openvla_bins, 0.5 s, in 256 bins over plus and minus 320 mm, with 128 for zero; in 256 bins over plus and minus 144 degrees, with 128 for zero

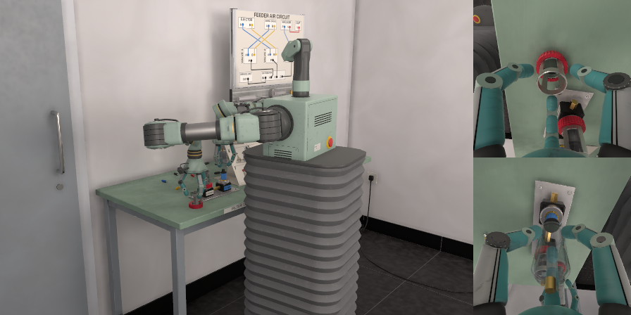R -61 25 2030, 1 97 23, 43 21 -88, 32, tips 0 -25 146, 20 12 147, -20 12 146. L -168 144 1855, 0 97 23, -100 -2 7, 57, tips 0 37 146, 32 -19 146, -32 -19 146. Base. Camera 632, 0 -97 -23

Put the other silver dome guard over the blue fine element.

128 128 128 128 128 128 30 128 128 128 129 128 128 128 128 128 128 128 128 128 128 128 87 128 126 128 127 129 128 130 129 128 128 128 128
